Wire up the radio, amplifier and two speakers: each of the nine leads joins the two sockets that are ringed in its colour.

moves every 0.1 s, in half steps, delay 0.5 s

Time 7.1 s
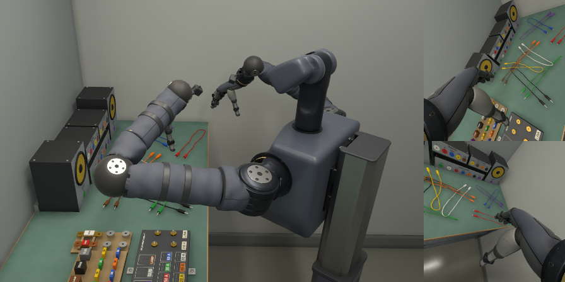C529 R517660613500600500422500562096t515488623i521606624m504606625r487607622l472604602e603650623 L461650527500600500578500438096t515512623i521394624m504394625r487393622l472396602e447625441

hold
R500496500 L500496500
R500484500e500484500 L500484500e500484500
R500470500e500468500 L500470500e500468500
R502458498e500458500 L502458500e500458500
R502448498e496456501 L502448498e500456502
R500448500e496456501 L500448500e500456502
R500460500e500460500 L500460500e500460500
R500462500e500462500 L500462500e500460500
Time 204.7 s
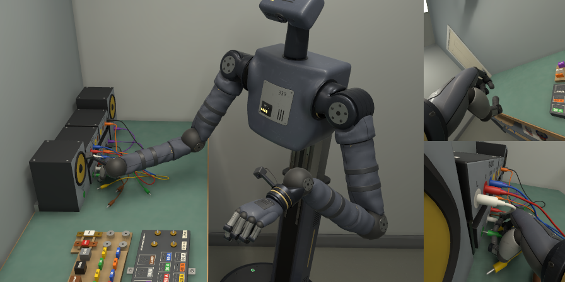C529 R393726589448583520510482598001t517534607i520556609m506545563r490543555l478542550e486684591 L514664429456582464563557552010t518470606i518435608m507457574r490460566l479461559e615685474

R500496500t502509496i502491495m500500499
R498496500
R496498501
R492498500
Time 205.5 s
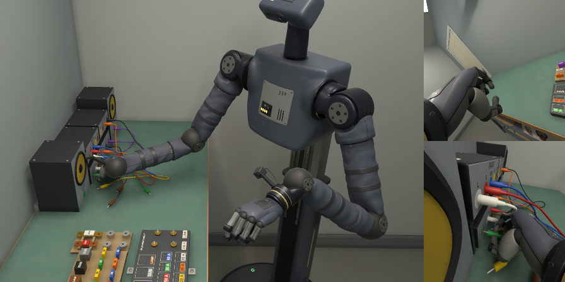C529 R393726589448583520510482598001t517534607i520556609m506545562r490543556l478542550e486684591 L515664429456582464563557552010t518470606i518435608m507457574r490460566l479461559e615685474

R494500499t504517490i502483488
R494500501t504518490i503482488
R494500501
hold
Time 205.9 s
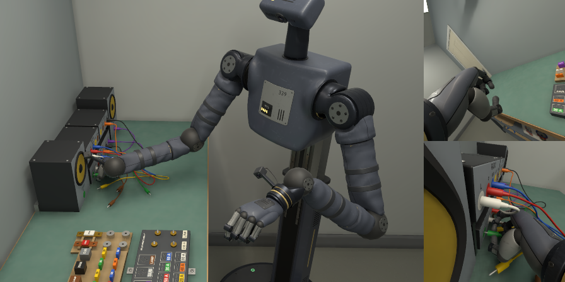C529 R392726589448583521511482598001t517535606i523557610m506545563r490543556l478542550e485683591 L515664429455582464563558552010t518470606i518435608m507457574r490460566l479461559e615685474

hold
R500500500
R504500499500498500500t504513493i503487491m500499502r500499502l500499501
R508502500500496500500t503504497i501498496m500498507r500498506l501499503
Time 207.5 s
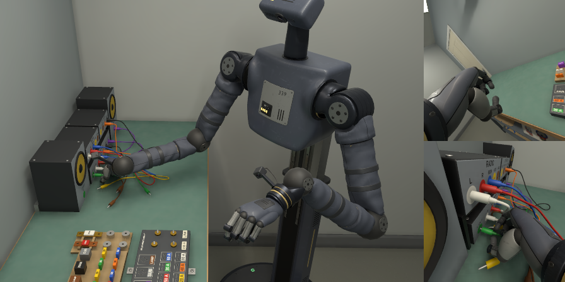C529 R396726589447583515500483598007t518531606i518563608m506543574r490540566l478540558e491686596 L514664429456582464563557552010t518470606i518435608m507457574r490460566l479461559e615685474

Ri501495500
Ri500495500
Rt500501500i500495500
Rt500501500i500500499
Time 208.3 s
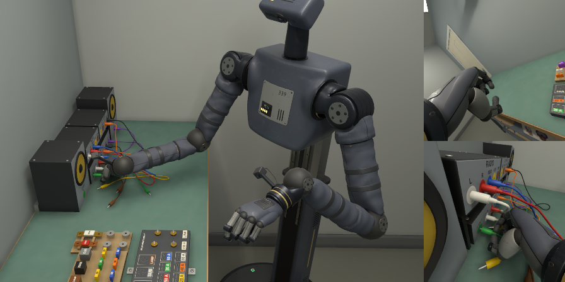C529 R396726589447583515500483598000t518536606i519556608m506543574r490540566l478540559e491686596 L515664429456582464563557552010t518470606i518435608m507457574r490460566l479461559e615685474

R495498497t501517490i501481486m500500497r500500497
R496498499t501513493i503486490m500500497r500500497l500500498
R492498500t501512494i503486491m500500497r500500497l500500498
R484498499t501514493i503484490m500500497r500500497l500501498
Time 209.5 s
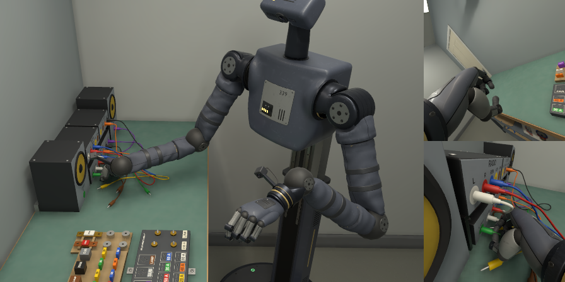C529 R394727589447583515500483598000t517539604i519554608m507544566r490540558l479541553e489686595 L515663429455582464563558552010t518470606i518435608m507457574r490460566l479461559e615685474

hold
hold
R489498498500498500500t504513494i504484489m500500501r500501500
R506500501500500500500t503504499i502494495m500499505r500499504l501499503
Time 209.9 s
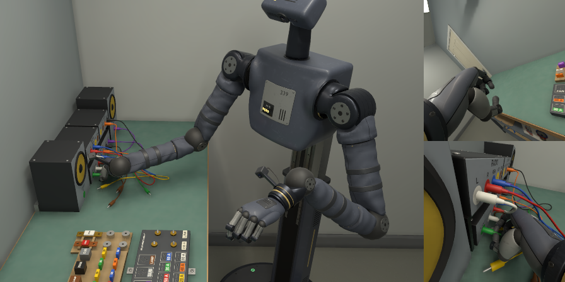C529 R393727589447584515501483598000t516540603i519554608m507545563r490541557l478542551e488685594 L516663429455582464563558552010t518470606i518435608m507457574r490460566l479461559e615685474

R508502500t502494502i500506498m500499506r500498508l501498507e506504511
R508498498t501490504i499510499m500499509l500498505
R520478496t500488504i498510499m500500506
R535460492500498500500t499494501m500500505r500500502l500500502
R560448485500492502500i499502501r500500502e559524510
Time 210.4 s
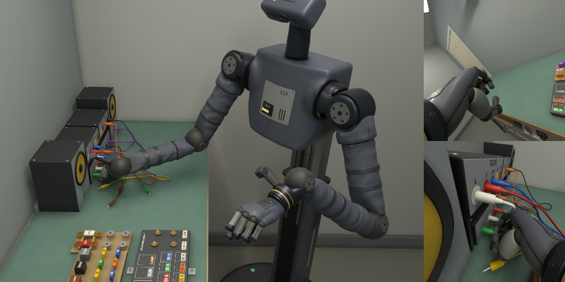C529 R394727589446583515501483598000t517539604i519554609m507544564r490542557l478541552e490686595 L515663429456582464563558552010t518470606i518435608m507457574r490460566l479461559e615685474

R575444478500484508500t500501499r500500502e581528517
R556450467496468521500l501500501e577520543
R525460456492452530500i500499500e559508567
R510468449489444533500
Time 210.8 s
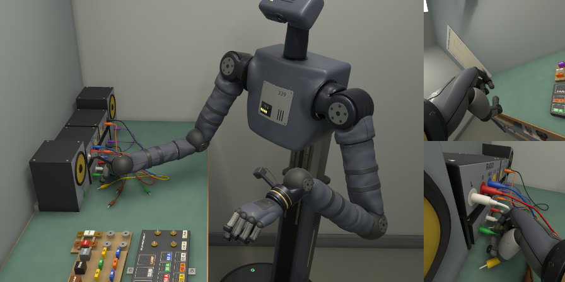C529 R398723588447583515500483598011t518529607i518565607m507543573r490540564l478539557e492687597 L515664428456582464563557552010t518470606i518435608m507457574r490460566l479461559e615685474

R503468448486442532500
R505468446482442530500
R507468445478442529500
R507466445475442528500
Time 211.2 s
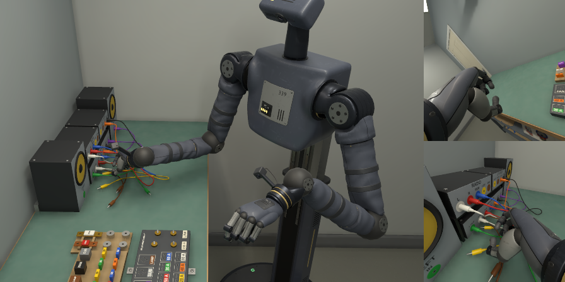C529 R409711580434575499480484597010t517529606i517565608m507543574r490540566l479539559e508691606 L515664428455582464563557552010t518470606i518435608m507457574r490460566l479461559e615685474

R505466448475440526500
R509470455474440524500
R518474468478438521500
R530480489488436521500
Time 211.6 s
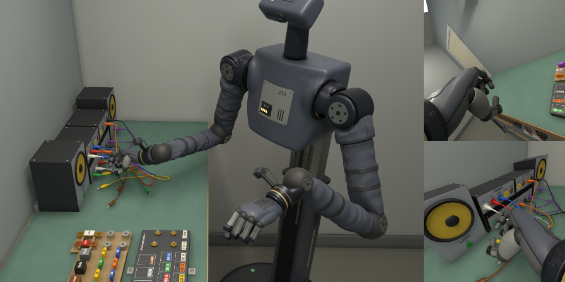C529 R410704567428556460444487582010t518529606i517565608m507543574r490540566l479539559e514688623 L514664429456582464563557552010t518470606i518435608m507457574r490460566l479461559e615685474

R543488511497436523500
R555500535505444525500
R562510552512450526500e594524470
R571516565515452530500e576516472
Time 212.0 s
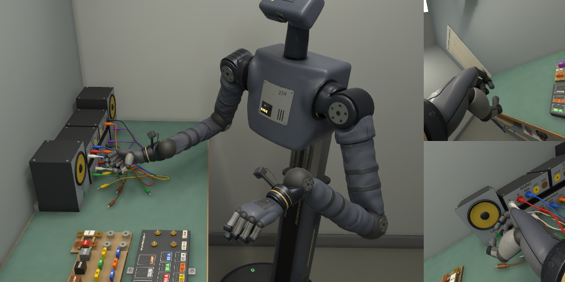C529 R413696555447534423416486552010t518529606i517565608m507543574r490540566l479539559e514681637 L514664429456582464563557552010t518470606i518435608m507457574r490460566l479461559e615685474

R577514573514450538500e552506483
R582516579509448543500e526498498
R583516580503448544500e503492514
R579520581506448538500
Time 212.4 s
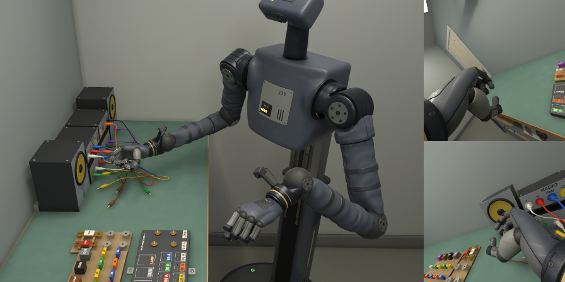C529 R426696561478531407406469512010t518529606i517565608m507543574r490540566l479539559e528681639 L515664429456582464563557552010t518470606i518435608m507457574r490460566l479461559e615685474

R572528579516448527500
R548534563533454511500
R519538541550468495500
R499538523561478491500
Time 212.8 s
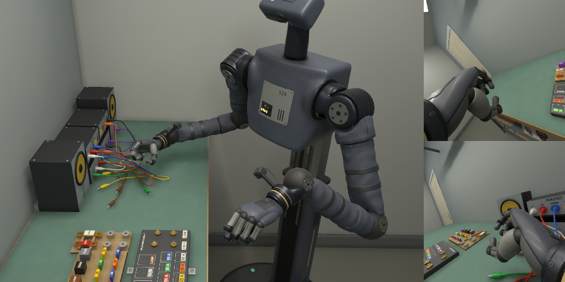C529 R442699575500535406418446479010t518529606i517565608m507543574r490540566l479539559e536681638 L515664429456582464563557552010t518470606i518435608m507457574r490460566l479461559e615685474

R488536513564480492500
R486534509563480497500e432434553
R486532509562480503500
R489526506552480505500
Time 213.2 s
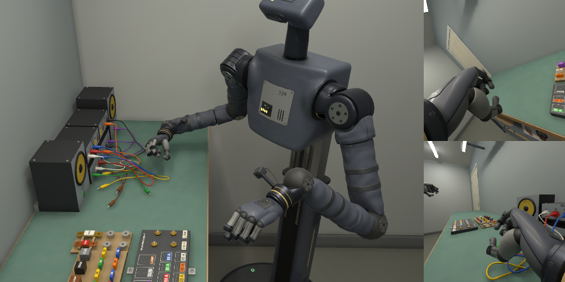C529 R456707592527557423440447440010t518529606i517565608m507543574r490540566l479539559e530672650 L514664429455582464563558552010t518470606i518435608m507457574r490460566l479461559e615685474

R493518504538484504500
R495512503523492503500
R498504502509496502500
hold
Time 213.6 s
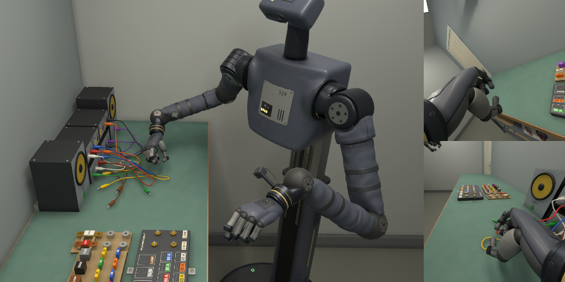C529 R454715595538582457448480417010t518529606i517565608m507543574r490540566l479539559e520662660 L514664429456582464563558552010t518470606i518435608m507457574r490460566l479461559e615685474

hold
R502502500500500502500i500499499
R509512494501500504500t500501500i500498499
R518522490503500505500t500507498i501492497m500500498r500500498l500500499
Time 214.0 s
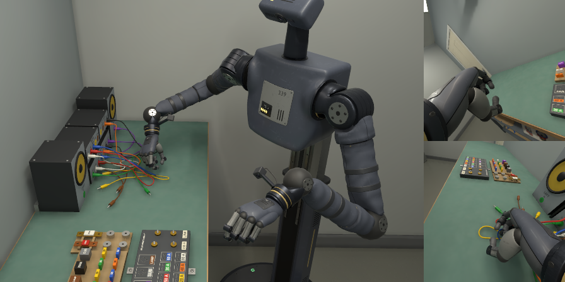C529 R453719597539590482458500409010t518529606i517565608m507543574r490540566l479539559e509653664 L514664429456582464563557552010t518470606i518435608m507457574r490460566l479461559e615685474

R526534486504500507500t500502500i500498500m499500500r501500500l500499500
R528542486504500507500t501508497i501493497m500500498r500500498l500500499
R518540490501500506500t500499501i500501501m500500501r500500501l500500501
R507534496t500502499i500496499m500501500r499500500l500501500
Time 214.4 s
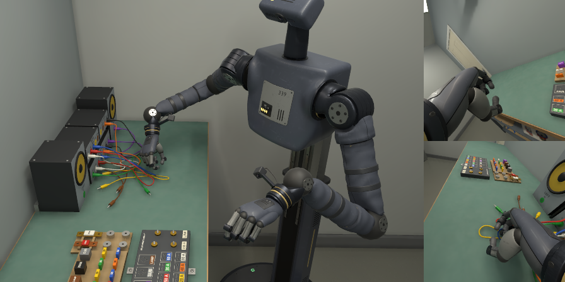C529 R454720597537591483458500409009t518530606i518564607m507543574r490540566l479539559e509654664 L514664429456582464563557552010t518470606i518435608m507457574r490460566l479461559e615685474

R502520500t501508496i502491496m500501498r500501498l500500498
Rt500498501i500502501m500500501r500500501l500500501
Ri499505503
R500500500m500500502
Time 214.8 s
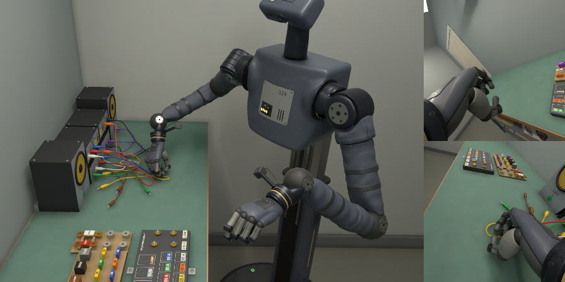C529 R458729594533593485458500409000t518536604i519558606m506543573r490540565l479539559e513657663 L515664429456582464563557552010t518470606i518435608m507457574r490460566l479461559e615685474

Rt499496502i499503502r500500501
Rt499501501i500498501
Rt499503501i500496501
hold
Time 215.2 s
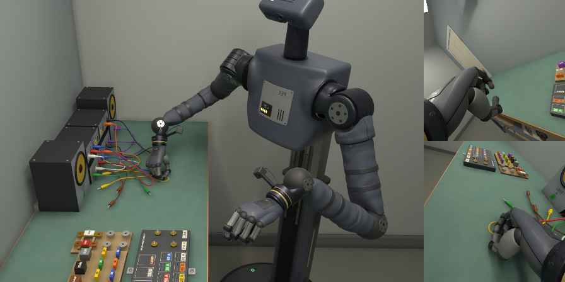C529 R459731594532593484458500409000t518538604i519556606m506543573r490540565l478539559e514658662 L514664429456582464563557552010t518470606i518435608m507457574r490460566l479461559e615685474

R500504500502500500500t500504500i501495500
Ri501495500
hold
Rt499503500i500496499
Ri500496499
R500504502t499504500i500495499
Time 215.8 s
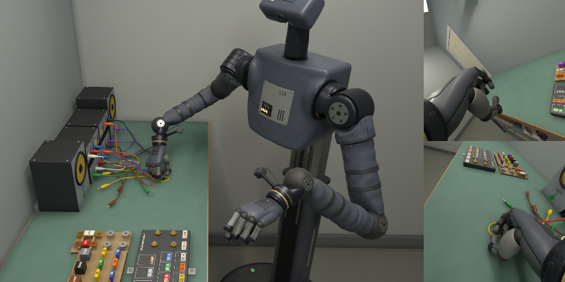C529 R459731594532593484458499409000t518536606i519556608m506544574r490540566l478539560e514658662 L515664429455582464563558552010t518470606i518435608m507457574r490460566l479461559e615685474

Rt500504500
Rt500501499i501498498r500500499
Rt500505497i501495496m500500498r500500498l501500498
Rt501508496i502492495m500500497r500500497
Rt501508496i502491495m500500497r500500497l501500497
Rm500500497r500500497
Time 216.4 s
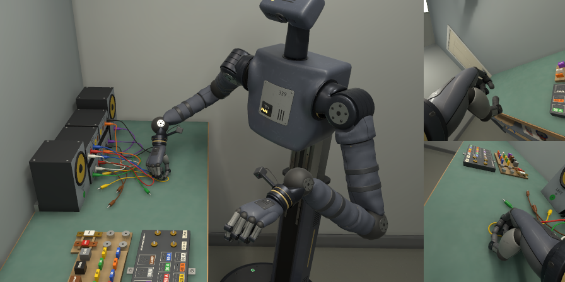C529 R458730594532593485458500409000t518539607i519552609m506544574r490540566l478539560e513658662 L515664429455582464563558552010t518470606i518435608m507457574r490460566l479461559e615685474

Rm500500497r500500497l501500497
Rm500500497r500500497
Rm500500497r500500497l500500498
R502502502m500500497r500500497l500500498
R515486501499500496500m500500497l500500498
R529466502496500493500m500500497r500501498l500501498
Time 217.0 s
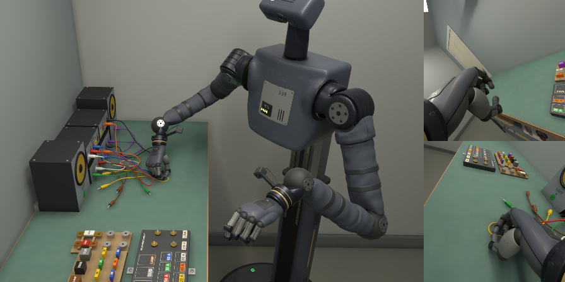C529 R458731594532593485458500409000t518539606i519552608m507544570r490540562l479539557e513658662 L515664429455582464563558552010t518470606i518435608m507457574r490460566l479461559e615685474

R542452503493500487500i502493495
R549446502492500481500t500505498i501495497m500501498r500501499l500501499
R549444502489500478500m500501499r499502499l500501499
R545444501489500476500t499504498m500501500l500501500e520474516
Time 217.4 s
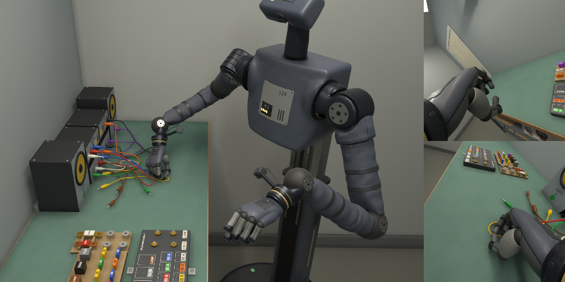C529 R459730594533593485458500409000t518539606i519552608m507544566r490540559l479540554e514657663 L514664429456582464563557552010t518470606i518435608m507457574r490460566l479461559e615685474

R541440501489502478500t500505497e523480511
R537436502491502479500e537502500
R533434501492502483500e545520490
R529430500493500485500i501494496e542526485
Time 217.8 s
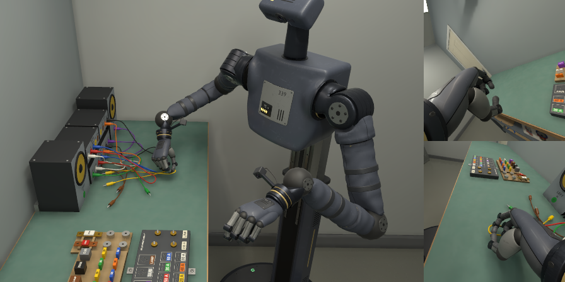C529 R467721595541589481458500409000t519539607i522552609m507544564r490541557l479541552e518653666 L515664429456582464563558552010t518470606i518435608m507457574r490460566l479461559e615685474

R523428501493500487500t500506497l500500499e537530480
R519428502494502489500t501507496i502493495r500501499e530528479
R518428500496502489500t501508496i502492495m500500499e523520485
R518428500496502489500t500508495i501491494e515520484
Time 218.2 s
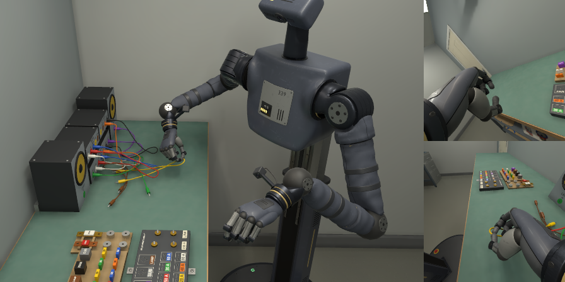C529 R477708595554580474457500410000t518539607i519552609m507545563r490542557l478542552e525650668 L514664429456582464563557552010t518470606i518435608m507457574r490460566l479461559e615685474

R518428500494502489500e510510492
R517430503494502489500i498492494
R515436503496502491500
R513448501496502493500
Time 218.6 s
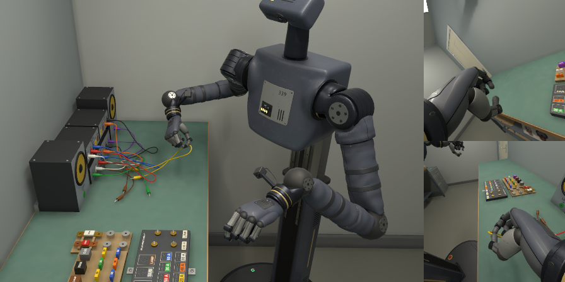C529 R482692595561573469455499410000t518539607i520552609m507545563r490542557l478542551e534656664 L514664429456582464563557552010t518470606i518435608m507457574r490460566l479461559e615685474

R508470500
R504490499499500496500
R500500500500500498500
hold
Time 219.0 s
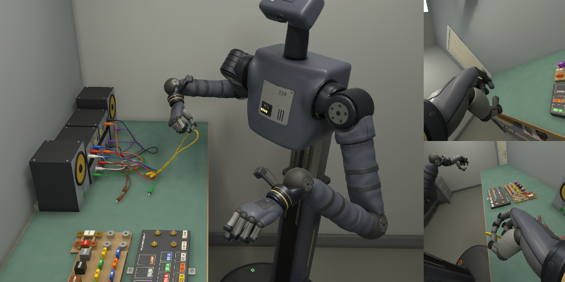C529 R486676595565567466454499411000t519539607i521551609m507545563r490543556l478542551e537658662 L514664429456582464563557552010t518470606i518435608m507457574r490460566l479461559e615685474

hold
hold
R498510521503510503500e527510490
R497522546503520505500e553526470
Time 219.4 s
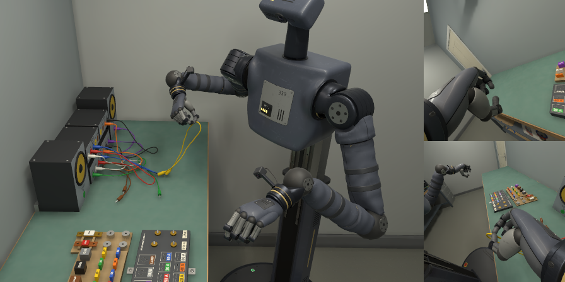C529 R488668595567564464453500412000t518539606i519551609m507545562r490543556l478542551e537656664 L515664429456582464563557552010t518470606i518435608m507457574r490460566l479461559e615685474

R500532566504526507500e568524465
R499540574506530509500
R498544578508530510500t501507496i502493495
R498544578510530510500t501508496i502492495
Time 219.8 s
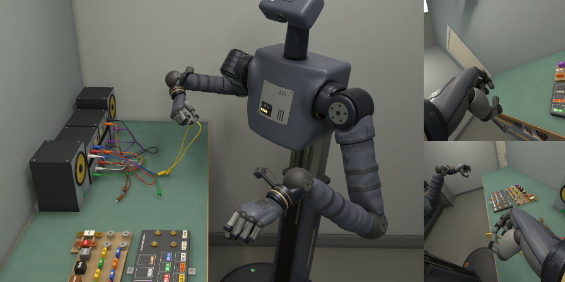C529 R488669596567565464452500412000t518539606i519551609m507545562r490543556l478542551e539657663 L514664429456582464563557552010t518470606i518435608m507457574r490460566l479461559e615685474

R498546576510528508500i501492494
R497548574510526508500t499509495
R497550572512526508500
R499552570512524508500t501507496i502492495
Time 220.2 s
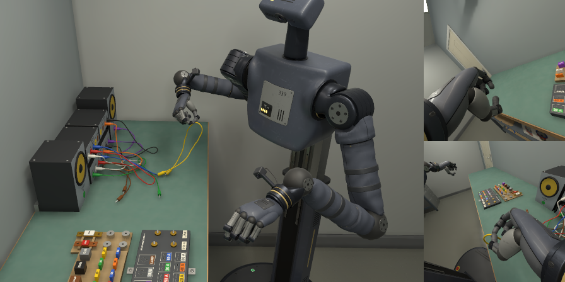C529 R487675608556569454437500422000t518539606i519551609m507545562r490543556l478542551e550660657 L515664429456582464563557552010t518470606i518435608m507457574r490460566l479461559e615685474

R500554567512522508500t501508496
R498554568514522507500i502491494
R498554568514520507500
R498554568513520505500t501508495
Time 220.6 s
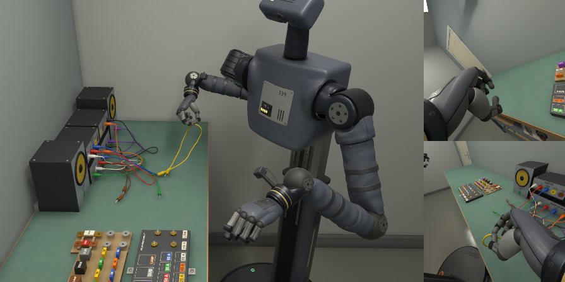C529 R486687626539576448420499440000t518539606i519552609m507545562r490543556l478542551e562660651 L514664429456582464563557552010t518470606i518435608m507457574r490460566l479461559e615685474

R498552568513522505500
R498552568513522505500t501508496i502492495
R499550570513520503500t501508495i502491494
R499548572513520503500
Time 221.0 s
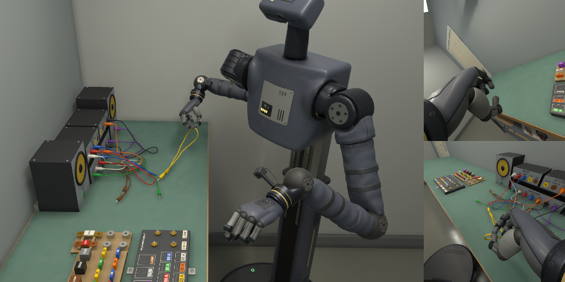C529 R485699641525583450411500454000t518539607i519552609m507545562r490543556l478542551e565662647 L515664429456582464563557552010t518470606i518435608m507457574r490460566l479461559e615685474

R497548572511520504500
R497548572511522502500
R497546574513522501500
R497542572513520501500
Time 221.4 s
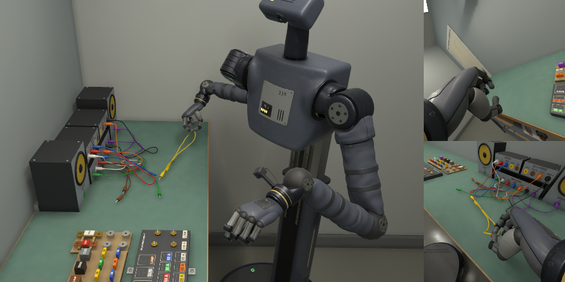C529 R485711657515588454405500469000t518539607i519552609m507545562r490543556l478542551e565664646 L514664429456582464563557552010t518470606i518435608m507457574r490460566l479461559e615685474

R499536562510516500500
R500528547508514500500
R500516527t501507496i502493495
hold
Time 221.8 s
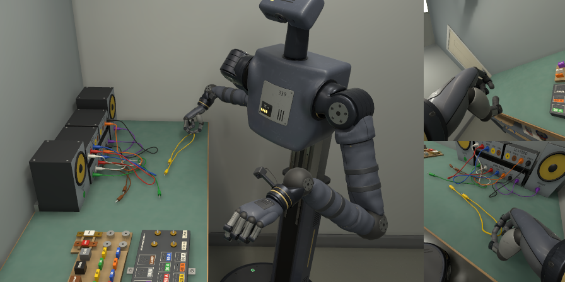C529 R484721673506591460401500485000t518539606i519552609m507545562r490543556l478542551e560666646 L514664429456582464563557552010t518470606i518435608m507457574r490460566l479461559e615685474

Rt500504498i500496497
Rt498504498m500500501r500500501l501500501
Rm500500502
Rt499501499i499500498m500499504r500499502l501499502
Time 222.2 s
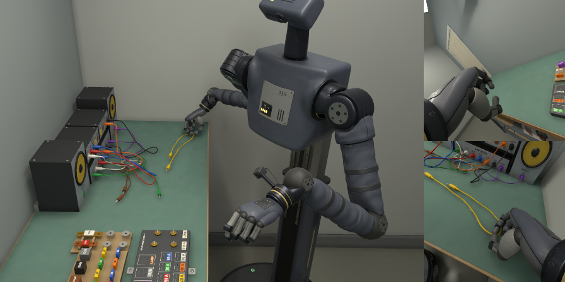C529 R484729685501594465400500497000t518539606i519552609m507545562r490543556l478542551e556667648 L514664429456582464563557552010t518470606i518435608m507457574r490460566l479461559e615685474

Rt500495500i499507499m500498507r500498506l501498503
Rt500491501i498512499m499499509r500497506l501498506
Rt500490502i498511500m500498505r500499506l500499504
Rt500494500m500500502r500500504
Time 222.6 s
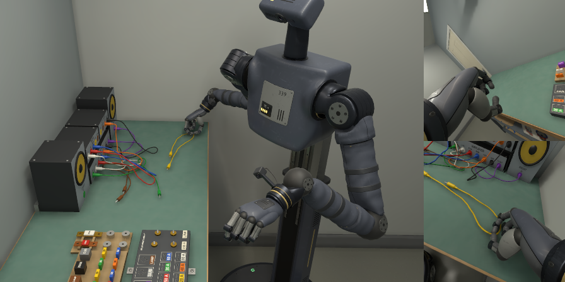C529 R483729686501594466400500497000t518539607i520552609m507545563r490543556l478542551e556667648 L515664429456582464563557552010t518470606i518435608m507457574r490460566l479461559e615685474

Rt500498499m500501502r500500502l500500502
Rr500500501
R500498500
R499478494l500500501
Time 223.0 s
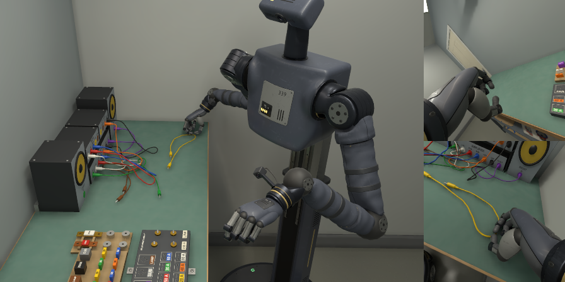C529 R483729686501594466400500497004t518533607i518561607m506543572r490540563l479539556e556667648 L514664429456582464563557552010t518470606i518435608m507457574r490460566l479461559e615685474

R500456490
R501448487
R502454489
R501472494
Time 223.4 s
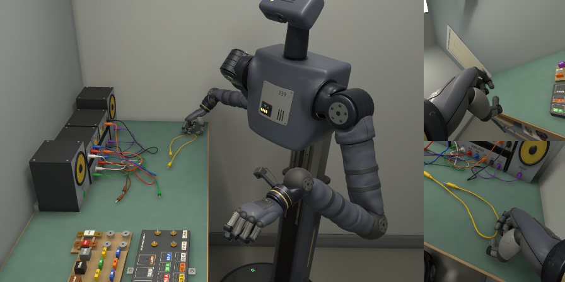C529 R483729686501594466400500497010t518529606i517565608m506543574r490540566l479539559e556667648 L514664429456582464563557552010t518470606i518435608m507457574r490460566l479461559e615685474

R500490498
hold
hold
R491498475500504500500
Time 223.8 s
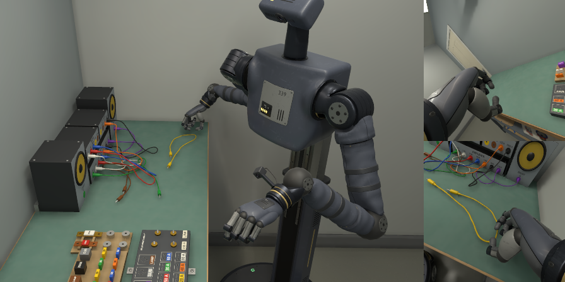C529 R483721684501594466400500497010t518529606i517565608m506544574r490540566l478539559e560665648 L514664429456582464563557552010t518470606i518435608m507457574r490460566l479461559e615685474

R480496447498506500500
R472496416498508500500
R463494393496512501500
R456494383496514501500
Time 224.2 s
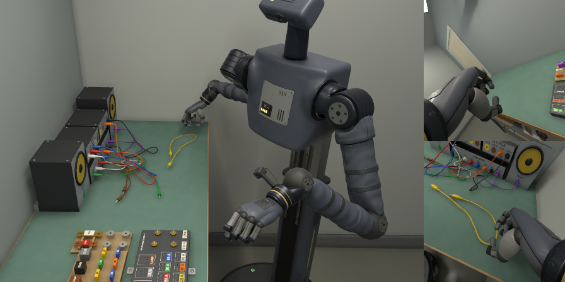C529 R483718683501594466400500497010t518529606i517565608m506544574r490540566l478539559e562664648 L514664429456582464563557552010t518470606i518435608m507457574r490460566l479461559e615685474

R456492381496514501500
R456492381496514501500e519502475
R458494380496512501500e518488498
R461496384494512501500e507492503
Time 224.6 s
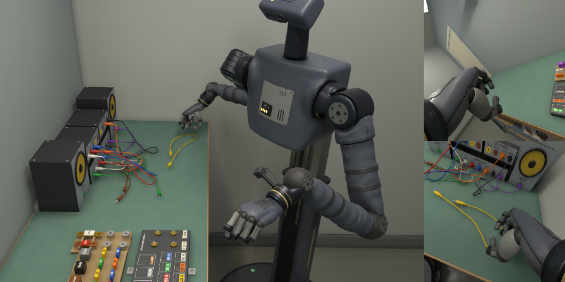C529 R479717669500594465400500502010t518529606i517565608m506544574r490540566l478539559e566667640 L515664429456582463563557552010t518470606i518435608m507457574r490460566l479461559e615685474

R462500391494512501500e496504501
R471514420496510501500e491512494
R484528454e490512492
R494522481498502500500e495504497
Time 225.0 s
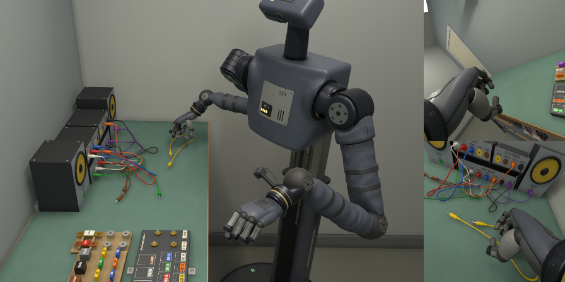C529 R469715643496593463401500512010t518529606i517565608m506544574r490540566l478539559e570669635 L514664429456582464563557552010t518470606i518435608m507457574r490460566l479461559e615685474

hold
hold
hold
hold
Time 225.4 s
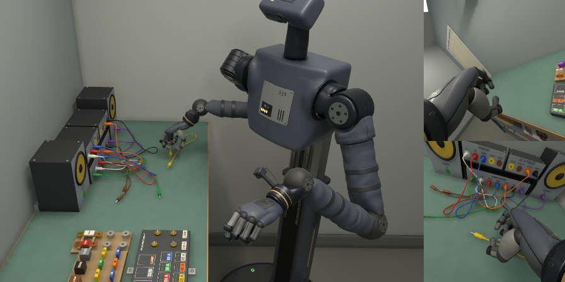C529 R462716624492592461402500519010t518529606i517565608m506544574r490540566l478539559e569670634 L515664429456582464563557552010t518470606i518435608m507457574r490460566l479461559e615685474

hold
R500500502
R501500504
hold
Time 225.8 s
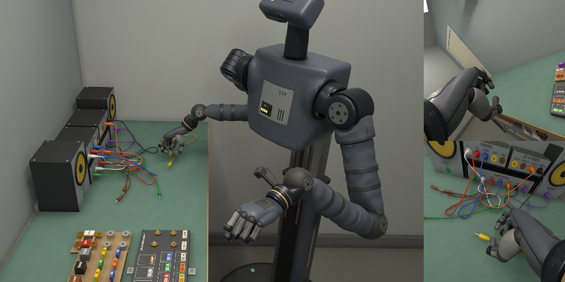C529 R461719621492591460402500520010t518529606i517565608m506544574r490540566l478539559e569670634 L515664429456582464563558552010t518470606i518435608m507457574r490460566l479461559e615685474

hold
hold
R498512490500502500500
R496526482e496506493
